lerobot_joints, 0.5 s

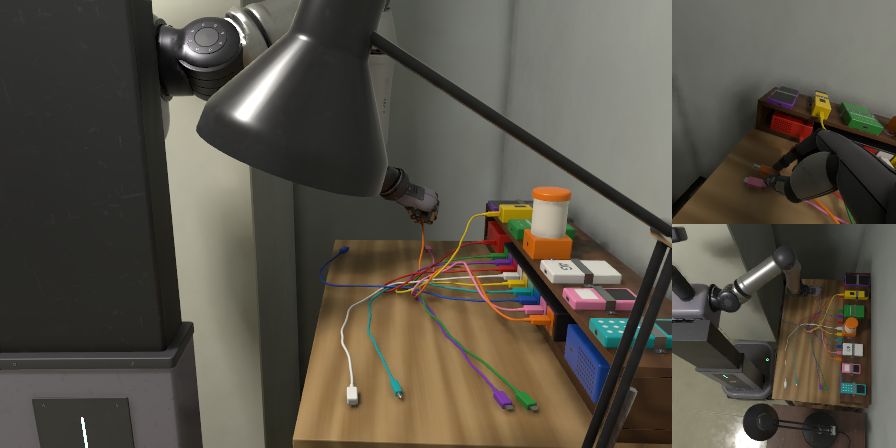R joints 142 53 -40 120 4 51 45, 307 -521 82, 58 -11 -81, -19 -98 0, 0, tips 13 29 104, 14 46 106, 5 36 58, -8 34 51. Torso joints 829. Base. Camera -808 -349 392, 96 1 -28, 0 -100 -1
{"j1.pos": 141.6, "j2.pos": 52.7, "j3.pos": -40.1, "j4.pos": 119.5, "j5.pos": 4.5, "j6.pos": 51.1, "j7.pos": 44.6, "grip.pos": 0, "thumb_x.pos": 13.1, "thumb_y.pos": 29.3, "thumb_z.pos": 104.3, "index_x.pos": 13.5, "index_y.pos": 46.3, "index_z.pos": 105.6, "middle_x.pos": 5.2, "middle_y.pos": 36.3, "middle_z.pos": 57.5, "ring_x.pos": -8.4, "ring_y.pos": 33.8, "ring_z.pos": 51.2, "t1.pos": 829.2, "forward.pos": 0.0, "left.pos": 0.0, "turn_left.pos": 0.0}

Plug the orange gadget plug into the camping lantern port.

{"j1.pos": 149.0, "j2.pos": 41.0, "j3.pos": -49.7, "j4.pos": 129.3, "j5.pos": 36.8, "j6.pos": 47.8, "j7.pos": 51.5, "grip.pos": 0, "thumb_x.pos": 15.1, "thumb_y.pos": 45.4, "thumb_z.pos": 98.2, "index_x.pos": 16.7, "index_y.pos": 29.4, "index_z.pos": 98.6, "middle_x.pos": 5.2, "middle_y.pos": 36.4, "middle_z.pos": 53.9, "ring_x.pos": -8.4, "ring_y.pos": 34.8, "ring_z.pos": 47.7, "t1.pos": 829.2, "forward.pos": 0.0, "left.pos": 0.1, "turn_left.pos": 0.0}
